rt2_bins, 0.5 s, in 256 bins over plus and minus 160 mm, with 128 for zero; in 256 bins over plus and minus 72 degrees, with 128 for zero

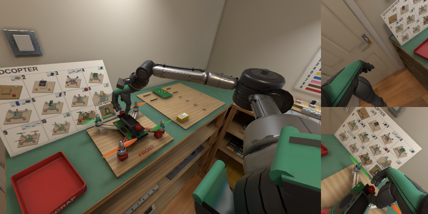R 562 -317 974, -1 2 -100, 97 25 -1, 30, tips 15 24 124, 24 69 125, 6 69 125, -10 41 63, -22 40 57. L 432 286 1086, 1 0 -100, -100 1 -1, 96, tips 15 12 123, 21 -106 124, 4 -106 125, -13 -107 122, -28 -104 102. Base. Head -46 26. Camera 127 -66 1303, 56 -64 -52, -71 -70 10

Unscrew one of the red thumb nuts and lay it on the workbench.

0 128 128 127 127 129 31 176 128 128 128 128 128 128 128 128 128 128 127 129 128 128 129 128 128 128 128 128 128 0 128 128 128 128 128 128 128 128 128 128 128 128 128 128 128 128 128 128 128 128
